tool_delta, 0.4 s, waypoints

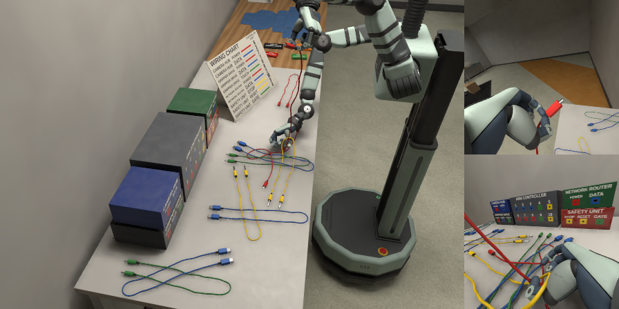R 187 1034 1257, -12 57 -82, -99 0 14, 14, tips 14 20 91, 14 58 92, 5 37 62, -8 34 56. L 166 477 998, -45 85 -27, -51 0 86, 0, tips 14 -30 91, 16 -43 92, 5 -37 53, -8 -36 47. Base. Camera 1867, -1 65 76, 100 1 0

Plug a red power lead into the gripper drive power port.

R501509491500500500499t500500500i500500500m500500501r500500500 L500500500500500500501t501495497i501505497m500500500r500500500 B500500500
